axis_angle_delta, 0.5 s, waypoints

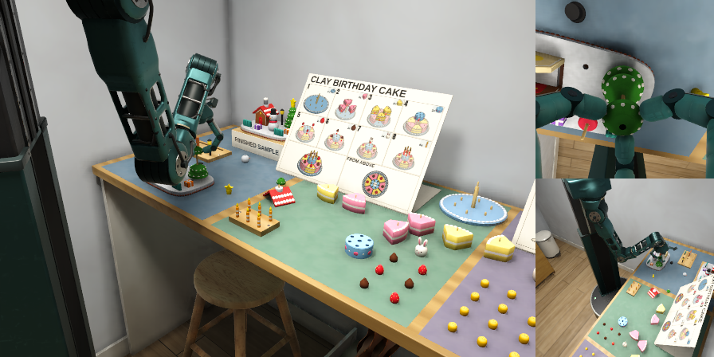R 240 337 87, 1 0 -100, 26 -96 1, 33, tips 0 -27 136, 21 12 136, -20 12 136. Base. Camera 100 -760 498, 27 87 -41, 96 -29 0

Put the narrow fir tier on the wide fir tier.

position: 0.0 0.0 -3.3; rotation: 0.92 -0.36 0.18 0.1; gripper: 2.9; thumb: 0.0 0.2 -0.1; index: -0.2 -0.1 -0.1; middle: 0.2 -0.1 -0.1
base: 0.0 0.0 0.0
